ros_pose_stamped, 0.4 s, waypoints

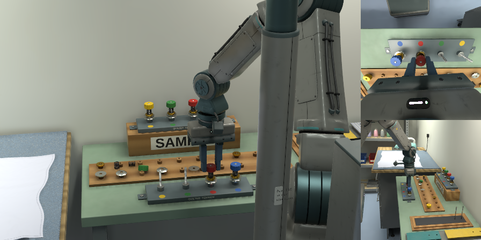R 465 98 73, 0 0 -100, 0 100 0, 25. Base. Camera -845 465 791, 90 -20 -40, -22 -97 -2
pose: {position: {x: 0.4651, y: 0.0979, z: 0.0728}, orientation: {x: -0.001, y: -1.000, z: -0.002, w: 0.001}}
gripper: {position: 0.0255}
base: {forward: 0.0000, left: 0.0000, turn_left: 0.000}

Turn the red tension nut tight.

pose: {position: {x: 0.4655, y: 0.0988, z: 0.0726}, orientation: {x: -0.410, y: -0.912, z: -0.002, w: 0.000}}
gripper: {position: 0.0000}
base: {forward: -0.0001, left: 0.0000, turn_left: 0.000}
